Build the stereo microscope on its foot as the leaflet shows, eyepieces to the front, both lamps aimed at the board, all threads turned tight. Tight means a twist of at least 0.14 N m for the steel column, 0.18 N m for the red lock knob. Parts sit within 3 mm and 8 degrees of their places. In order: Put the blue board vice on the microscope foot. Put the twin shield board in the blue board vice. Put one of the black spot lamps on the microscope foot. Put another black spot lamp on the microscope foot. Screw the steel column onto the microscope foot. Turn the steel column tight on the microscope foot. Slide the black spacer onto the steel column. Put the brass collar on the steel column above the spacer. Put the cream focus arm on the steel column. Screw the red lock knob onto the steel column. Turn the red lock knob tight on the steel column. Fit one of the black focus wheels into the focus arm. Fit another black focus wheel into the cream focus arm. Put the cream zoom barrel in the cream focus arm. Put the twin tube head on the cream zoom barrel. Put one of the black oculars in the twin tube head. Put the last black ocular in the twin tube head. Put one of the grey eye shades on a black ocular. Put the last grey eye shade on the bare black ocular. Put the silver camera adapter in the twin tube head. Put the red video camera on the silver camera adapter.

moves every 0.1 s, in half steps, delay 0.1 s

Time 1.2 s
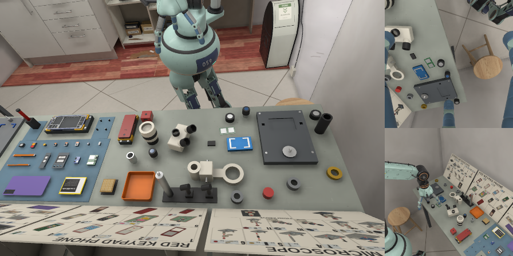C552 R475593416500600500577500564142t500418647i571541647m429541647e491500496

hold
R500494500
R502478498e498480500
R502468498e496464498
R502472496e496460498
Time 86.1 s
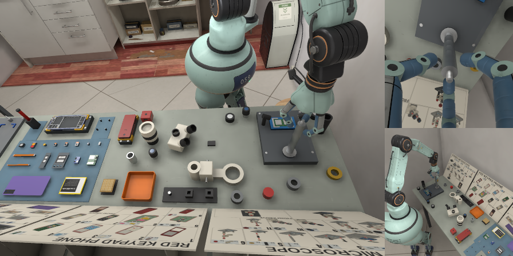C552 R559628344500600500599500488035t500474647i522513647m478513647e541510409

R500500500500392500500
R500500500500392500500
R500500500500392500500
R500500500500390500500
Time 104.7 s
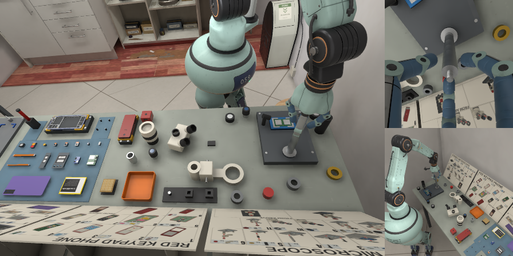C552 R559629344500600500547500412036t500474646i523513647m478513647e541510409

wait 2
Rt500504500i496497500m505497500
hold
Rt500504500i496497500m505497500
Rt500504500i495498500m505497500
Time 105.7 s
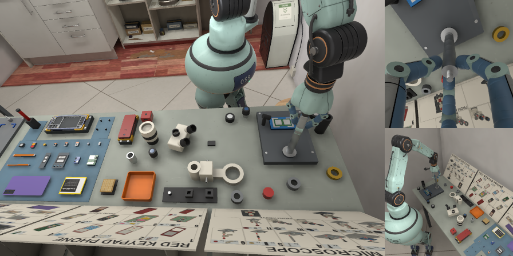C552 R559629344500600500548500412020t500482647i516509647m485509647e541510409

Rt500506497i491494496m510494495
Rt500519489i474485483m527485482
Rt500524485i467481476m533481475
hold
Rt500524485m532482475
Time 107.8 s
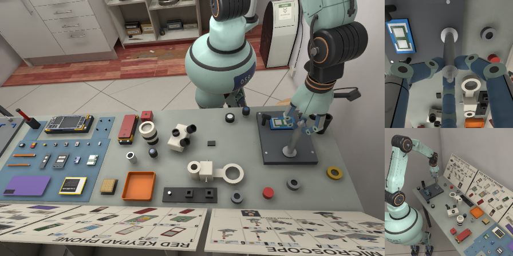C552 R560629344500600500439500421014t500486646i515508646m487507646e541511409

R498494498500532500500
R498494498500534500500
R498494498498534500500
R498494498498532500500
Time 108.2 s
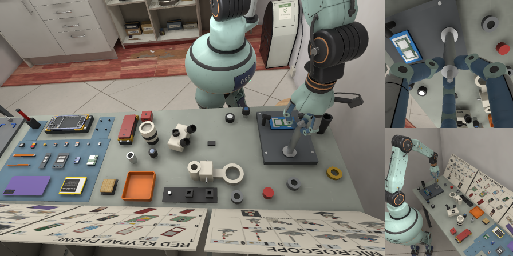C552 R560629344500600501421500439014t500485646i515508646m488508646e541511408

R498494498500532500500i459480463
R498494496500534500500
R498492496500534500500i458482464m537476463
R498492496498534500500i457483463
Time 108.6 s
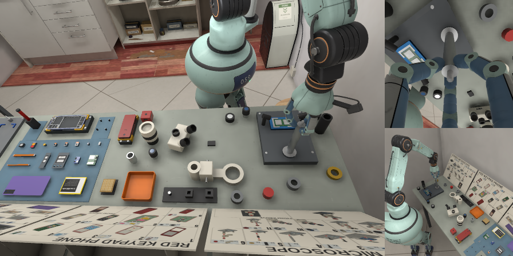C552 R560629344500600501408500461014t500485646i516506646m489509646e541511409

R498494496498534500500
R498494496500534500500
R498492496500534498500i456485463m535474463
R498492496498534500500i455487463m534473464
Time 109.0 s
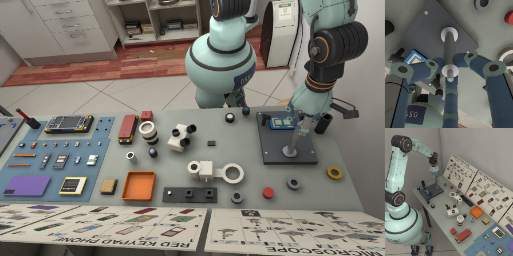C552 R560629345500600501401500485015t500486646i518504646m491510646e541511409

R498492494498534500500
R498492494500534500500
R496492494500534500500t501531478i454488463m533471464
R496492494498536500500
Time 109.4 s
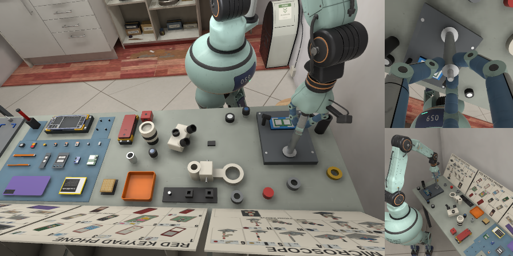C552 R560629345500600501401500511015t500486646i518504646m492511646e541511409

R496492494498528500500t501531478i452490463m531470464
Rt501531478i452491462m530469464
Rt501531478i452492462m531468463
Rt502531478m531467463
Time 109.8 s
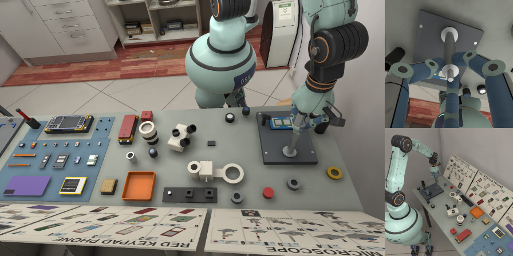C552 R560629345500600500404500528015t500486646i518502646m492512646e541511409

Rt502531478i451493462
Rt501517491i469491481m519480484
Rt500501500i500499500m501500500
Rt500498500i502501500m498501500
Rt500497499i503503500m497502499
Rt500492499i507508500m490504499
R498500500500500500500t500491499i505508500m488503499
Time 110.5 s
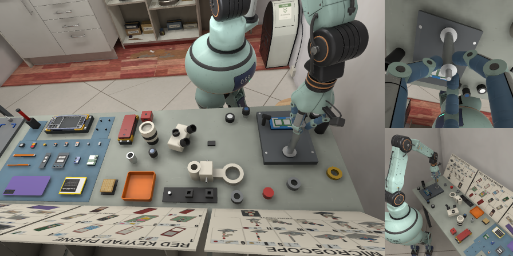C552 R559628344500600500404500529021t500481647i519503646m489514647e541510409

R500500500t500493500i502507500m490500500
Rt500498500m495498500
Rt500501501
Ri499501500
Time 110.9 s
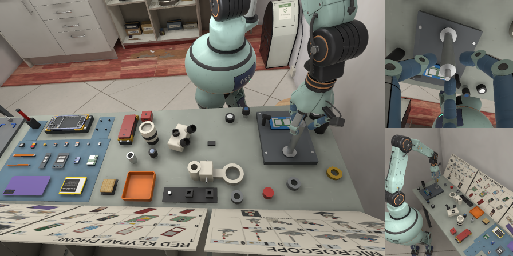C552 R559628344500600500404500529037t500473646i523512646m478515646e541510409

hold
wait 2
R500472500t500492500i507504501m493503501
R502446502
R508440506500498500500i506504500m494503500
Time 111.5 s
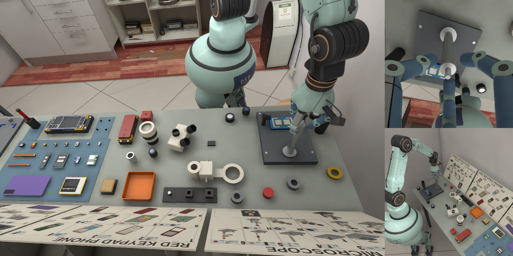C552 R559626344500600500404500529039t500473647i524513647m476514646e540509410

R520452514500494500500
R546474530500482500500
R572498548500470500500
R584520558500466500500
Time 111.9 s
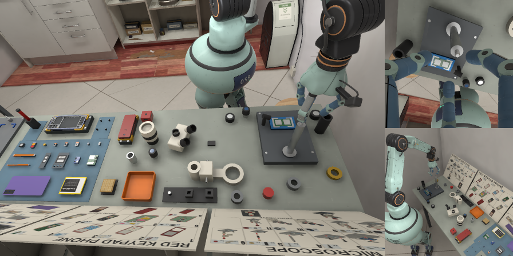C552 R564616347500600500403500523051t500467647i529517647m471517646e540506417

R580538558502466500500
R574550554502468500500
R572560552500470498500
R566570550500472498500
